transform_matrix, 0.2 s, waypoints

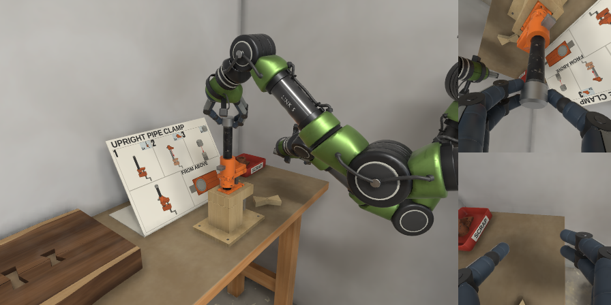R 473 -462 160, -27 -80 -53, -95 32 -1, 66, tips 0 -42 146, 12 41 147, -12 41 147. L 693 -239 339, -2 -60 -80, 100 -2 -1, 27, tips 0 23 144, 12 -21 146, -12 -21 146. Base. Camera 611 558 528, 9 -94 -33, -100 -10 1
right matrix: -0.180 -0.947 -0.266 0.473 -0.501 0.321 -0.804 -0.462 0.847 -0.011 -0.532 0.160; gripper: 0.066; thumb: 0.000 -0.042 0.146; index: 0.012 0.041 0.147; middle: -0.012 0.041 0.147
left matrix: 0.014 1.000 -0.021 0.693 0.799 -0.024 -0.601 -0.239 -0.601 -0.009 -0.799 0.339; gripper: 0.027; thumb: 0.000 0.023 0.144; index: 0.012 -0.021 0.146; middle: -0.012 -0.021 0.146
base: 0.000 0.000 0.000

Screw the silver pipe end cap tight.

right matrix: -0.180 -0.947 -0.266 0.473 -0.501 0.321 -0.803 -0.462 0.846 -0.011 -0.533 0.160; index: 0.012 0.042 0.147; middle: -0.012 0.042 0.147
left matrix: 0.343 0.900 -0.268 0.695 0.710 -0.436 -0.553 -0.239 -0.615 -0.001 -0.789 0.339; gripper: 0.012; thumb: 0.000 0.008 0.139; index: 0.012 -0.008 0.142; middle: -0.012 -0.009 0.142
base: 0.000 0.000 0.001
